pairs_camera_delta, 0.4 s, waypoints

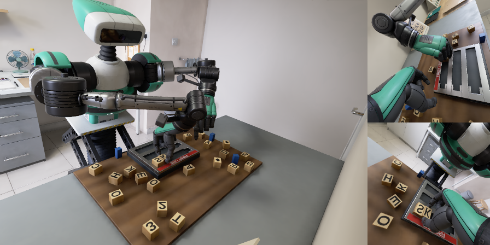R -65 109 661, -7 93 36, -71 -30 64, 13, tips 15 28 124, 15 67 125, 6 45 63, -10 42 56, -22 42 51. L 47 38 738, -10 91 41, 12 -40 91, 23, tips 15 -20 124, 15 -74 125, 7 -44 74, -10 -40 66, -21 -39 59. Base. Camera 429, 10 -91 -41

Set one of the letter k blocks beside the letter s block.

R: position x=+1 y=+4 z=-1 rotation rx=+2.5 ry=-0.9 rz=+2.8 grip=+2 thumb thumb_x=+0 thumb_y=-2 thumb_z=+0 index index_x=+0 index_y=+2 index_z=+0 middle middle_x=+0 middle_y=+0 middle_z=+0 ring ring_x=+0 ring_y=-1 ring_z=+1 little little_x=+1 little_y=+0 little_z=+0 | L: position x=+0 y=+0 z=+0 rotation rx=+0.1 ry=-0.2 rz=-0.4 grip=-1 thumb thumb_x=-1 thumb_y=+0 thumb_z=+0 index index_x=+0 index_y=+0 index_z=+0 middle middle_x=+0 middle_y=+0 middle_z=+0 ring ring_x=+0 ring_y=+0 ring_z=+0 little little_x=+0 little_y=+1 little_z=-1 | base forward=+0 left=+0 turn_left=+0.0
